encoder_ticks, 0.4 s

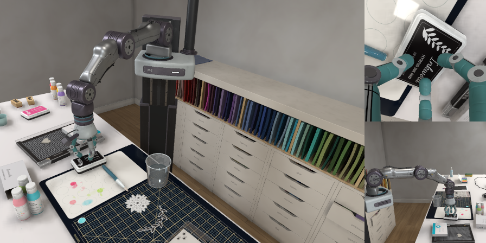R joints 22 84 42 52 116, 531 -189 51, 3 -1 -100, -74 -67 -1, 32, tips 0 -22 123, 20 11 123, -20 11 123. Torso joints 852. Camera 1231 112 597, -87 2 -49, -2 100 8
2298,3003,2527,2638,3365,32,0,-22,123,20,11,123,-20,11,123,852

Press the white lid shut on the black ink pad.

2296,3047,2477,2644,3366,31,0,-22,123,19,11,123,-19,11,123,852
